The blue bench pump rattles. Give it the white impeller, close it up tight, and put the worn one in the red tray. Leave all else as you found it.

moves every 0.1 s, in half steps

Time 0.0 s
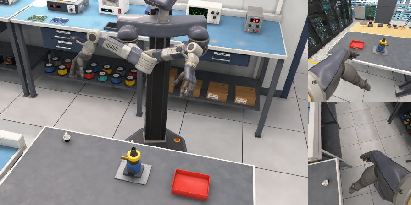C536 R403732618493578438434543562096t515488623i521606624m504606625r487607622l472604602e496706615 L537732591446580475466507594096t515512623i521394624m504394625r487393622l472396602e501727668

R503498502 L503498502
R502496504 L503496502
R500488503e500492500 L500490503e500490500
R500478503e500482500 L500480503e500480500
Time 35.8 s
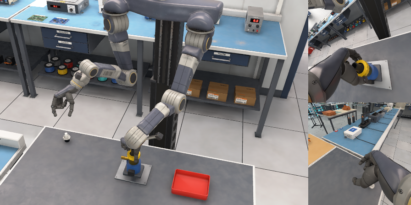C536 R404730535502582443400500498031t515515624i515578626m506544574r490540566l478539560e470731618 L486760504500600500524500403057t515490625i524417626m506418626r490460566l479461559e528711540

L500498503500534500500t500496500m500505500
Lt500501500i500505500m500506500
Lt499500500i500501500m500501500
L502500501499500502500t499494500i500503500m500503499r500500499
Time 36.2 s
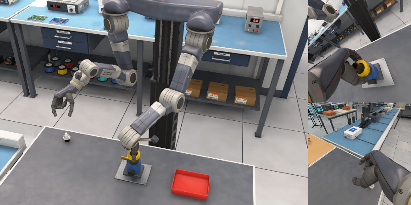C536 R404730535502582443400500498031t515515624i515578626m506544574r490540566l478539560e470731618 L486760505500600500503500400053t516490625i524421626m506422626r490460566l479461559e526709538

Lt500486498i500505499m500505498r500500497l500500498
L502498501500500500500t501481498i499508499m500509498l501500497
L502498501500494500500i499508499m500509498r500500497
L500498503500480500500t501482498i499510499m500511498r500500497l501499498
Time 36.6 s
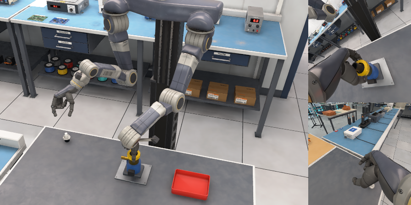C536 R404730535502582443400500498031t515515624i515578626m506544574r490540566l478539560e470731618 L486760504500600500503500400050t516487624i524422625m506422625r490460563l479461557e527709538

L502498504500460500500l501499498
L503498502500438500500t501482497r500500497l500500498
L502498501500420500500l500500498
L502498501500406500500r500499497l500500498
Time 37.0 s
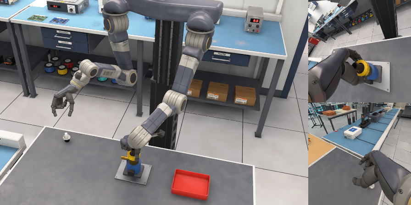C536 R404730535502582443400500498031t515515624i515578626m506544574r490540566l478539560e470731618 L486760505500600500546500411050t515487624i524422626m506422626r490460560l479460554e531716544

L502498501500398500500
L502498501500394500500r500499498l500499498
L503500502500394500500
L503498502500394500500
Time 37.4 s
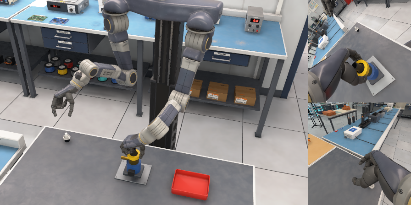C536 R404730535502582443400500498031t515515624i515578626m506544574r490540566l478539560e470731618 L486760504500600500592500460050t515487624i524422626m506422626r490459557l478459552e537726561

L503498502500394500500t502482497m500511497r500499499l500499499
L503498502501394498500
L503498502501396498500
L502498504498398499500t503483498i498511498r499499499
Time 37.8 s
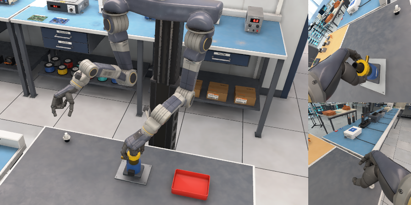C536 R403731535502582443400500498031t515515624i515578626m506544574r490540566l478539560e470731618 L486760504500600501588500547050t515486624i524421626m506421626r490458556l478458551e546732578

L502498504498398499500e515504542
L502496504500400497500e489500529
L501496506501400498500
L501496506501396498500
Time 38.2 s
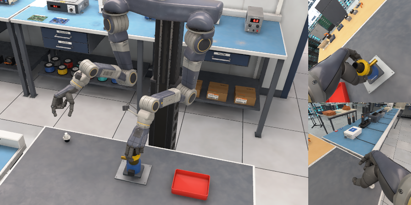C536 R404730535502582443400500498031t515515624i515578626m506544574r490540566l478539560e470731618 L486760504499600501532500595050t517486625i524421626m506422626r490457556l478458551e546732584

L501496506500394497500e431488494
L501496506500394497500t499483497
L501494506501394498500
L501494506501394498500
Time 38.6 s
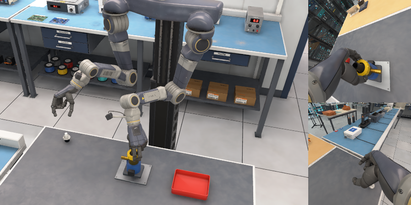C536 R404730535502582443400500498031t515515624i515578626m506544574r490540566l478539560e470731618 L486760504499600500464500593050t518487625i524421625m506422625r490457556l478458551e530728582

L501494506502394497500
L499494504501394498500
L502494504501396498500
L502492504503406500500
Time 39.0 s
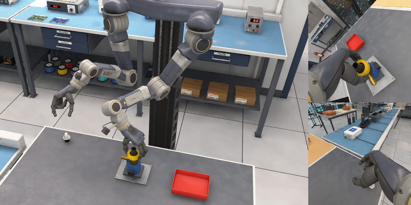C536 R404731535502582443400500498031t515515624i515578626m506544574r490540566l478539560e470731618 L486760504500600500405500530050t517487624i524422625m506423625r490457556l478458551e510717574

L500494503502418501500
L500498503500438500500
L500498503500458500500
L500498503500480500500
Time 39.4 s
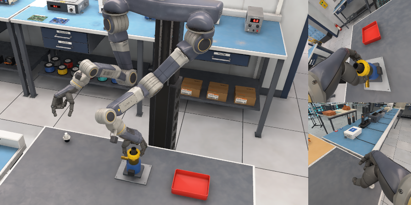C536 R404730535502582443400500498031t515515624i515578626m506544574r490540566l478539560e470731618 L486759505500600500402500482050t516487624i524422625m506423625r490457556l478458551e502707565

L502498501500494500500
hold
hold
Rt500505501i500494500 L502494501
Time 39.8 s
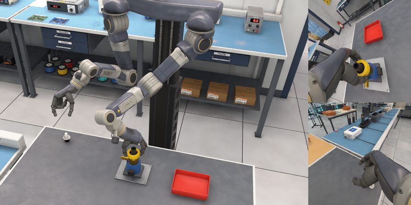C536 R404730535502582443400500498031t515515624i515578626m506544574r490540566l478539560e470731618 L486759505500600500402500480050t516487624i524422625m506423625r490457556l478458551e502706564

L502488501t499481498i499509499m500509498
Rt500505500 L503478502e492492504
Ri500496499 L503468502e484486509
Rt500509498i501490498m500500498r500500498l501500498 L502456501e471474514
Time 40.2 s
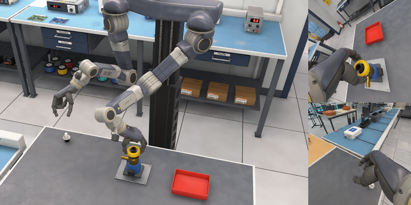C536 R404730535502582443400500498022t516521624i515572625m506543574r490540566l478539560e470731619 L486755504500600500402500480050t515488625i524423625m506423625r490457556l478458551e500705565

R506500502500498500500t500502500i500497500m500500499r500500499l501500500 L504448501500502500500e465466519
R526502494502494501500t500506499i500495499m500500499r500500498l500500499 L517444500500510500500e475476522
R552506485502488501500t499497501i499505501m500500501r500500501l500500501 L533448494500518500500e490494525
R576510475503482502500 L559466485497524500500e499508533
